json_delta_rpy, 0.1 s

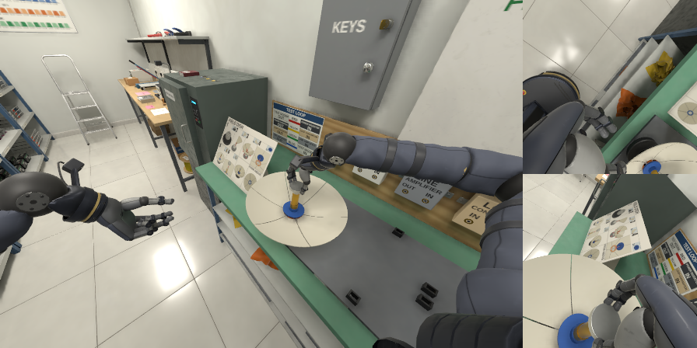R 525 -275 1078, 1 1 -100, 99 10 2, 45, tips 15 15 124, 23 75 125, 5 75 125, -10 43 56, -22 42 51. L 498 118 1117, 22 -93 -29, -5 -31 95, 41, tips 15 -19 125, 23 -75 126, 7 -75 125, -10 -40 66, -21 -39 60. Base. Camera 133 -26 1469, 76 -24 -61, -30 -95 0

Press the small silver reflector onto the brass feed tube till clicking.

{"right": {"position": {"x": 0.2, "y": -0.1, "z": 1.8}, "grip": 0.31}}
